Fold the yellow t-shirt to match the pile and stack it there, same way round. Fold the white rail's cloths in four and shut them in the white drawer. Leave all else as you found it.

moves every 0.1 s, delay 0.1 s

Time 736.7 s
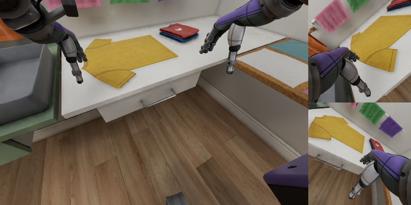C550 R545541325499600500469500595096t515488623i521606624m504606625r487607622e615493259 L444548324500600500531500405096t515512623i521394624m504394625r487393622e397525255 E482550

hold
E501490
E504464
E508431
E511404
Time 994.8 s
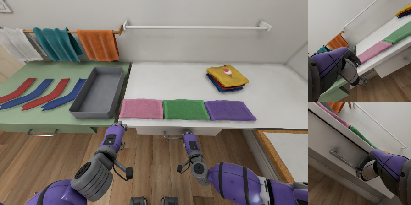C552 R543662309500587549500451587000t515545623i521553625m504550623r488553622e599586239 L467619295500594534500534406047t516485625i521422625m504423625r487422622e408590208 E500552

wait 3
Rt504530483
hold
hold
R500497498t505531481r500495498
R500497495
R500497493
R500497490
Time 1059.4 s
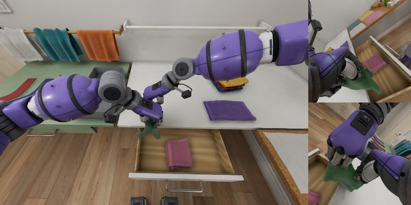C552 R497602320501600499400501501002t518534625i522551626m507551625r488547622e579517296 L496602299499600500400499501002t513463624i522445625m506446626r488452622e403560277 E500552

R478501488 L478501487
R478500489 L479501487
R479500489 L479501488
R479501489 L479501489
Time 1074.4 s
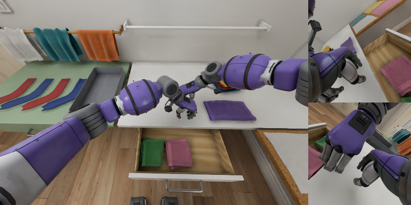C552 R541622346500600500400500500032t515523624i521570626m504570625r488571621e589538291 L540622324500600499400500500033t515477625i521429625m504429625r487429621e453573289 E500552

R506505513 L506504514
R506505512 L506504512
R505504511 L504505510
R503503506 L502503506
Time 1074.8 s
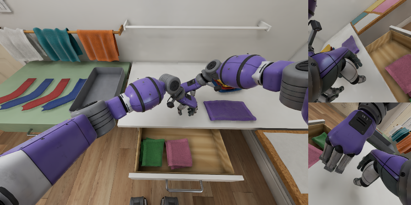C552 R543624352500600500400500500032t515523624i521570626m504570625r488571621e584542293 L542624329501600499400501500033t515477625i521429625m504429625r487429621e459572290 E500552

hold
hold
hold
hold
B500498500
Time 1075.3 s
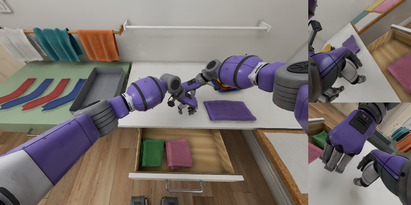C552 R544624353500600500400500500032t515523624i521570626m504570625r488571621e584542294 L543625330501600500400501500033t515477625i521429625m504429625r487429621e459572290 E500552

B500494500
B500489500
B500485500
B500481500
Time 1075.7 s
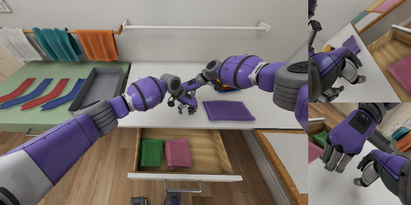C552 R544624353500600500400500500032t515523624i521570626m504570625r488571621e584542294 L543625330501600500400501500033t515477625i521429625m504429625r487429621e459572290 E500552

L501500500 B500477500
B500473500
B500470500
B500468500
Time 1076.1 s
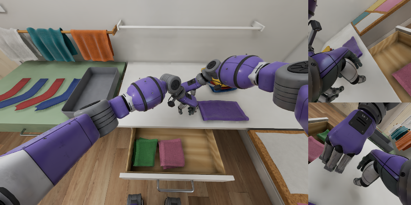C552 R544624353500600500400500500032t515523624i521570626m504570625r488571621e584542294 L543625330501600500400501500033t515477625i521429625m504429625r487429621e459572290 E500552

B500465500
B500463499
B499462499
B499462500
